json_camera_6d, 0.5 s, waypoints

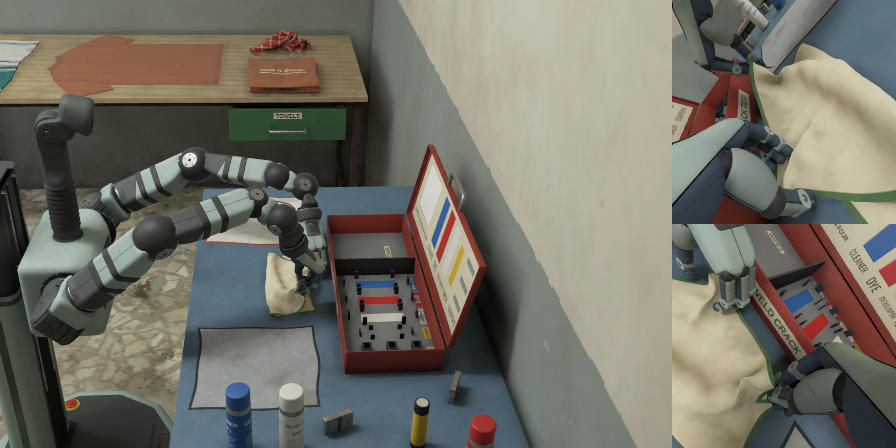R -79 144 1832, -29 83 48, 94 14 33, 0, tips 12 38 104, 19 46 107, 4 34 103, -11 38 102. L -66 107 1986, -2 86 51, -29 -49 82, 39, tips 12 -11 104, 17 -63 105, 4 -64 105, -11 -63 102. Base. Camera 1132, 3 -86 -52
{"right": {"position": [-0.079, 0.144, 1.832], "rotation": [-0.202, -0.544, 0.815, 0.935, 0.139, 0.325], "gripper": 0.000, "thumb": [0.012, 0.038, 0.104], "index": [0.019, 0.046, 0.107], "middle": [0.004, 0.034, 0.103], "ring": [-0.011, 0.038, 0.102]}, "left": {"position": [-0.066, 0.107, 1.986], "rotation": [-0.957, 0.131, -0.257, -0.288, -0.490, 0.823], "gripper": 0.039, "thumb": [0.012, -0.011, 0.104], "index": [0.017, -0.063, 0.105], "middle": [0.004, -0.064, 0.105], "ring": [-0.011, -0.063, 0.102]}, "base": [0.000, 0.000, 0.000]}

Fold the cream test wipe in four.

{"right": {"position": [-0.079, 0.144, 1.832], "rotation": [-0.202, -0.544, 0.815, 0.935, 0.139, 0.325], "gripper": 0.000, "thumb": [0.018, 0.073, 0.081], "index": [0.015, 0.020, 0.093], "middle": [0.005, 0.027, 0.098], "ring": [-0.010, 0.038, 0.102]}, "left": {"position": [-0.066, 0.109, 1.987], "rotation": [-0.957, 0.130, -0.258, -0.288, -0.489, 0.823], "gripper": 0.015, "thumb": [0.013, -0.019, 0.105], "index": [0.017, -0.055, 0.105], "middle": [0.004, -0.054, 0.105], "ring": [-0.011, -0.054, 0.102]}, "base": [0.000, 0.000, 0.000]}
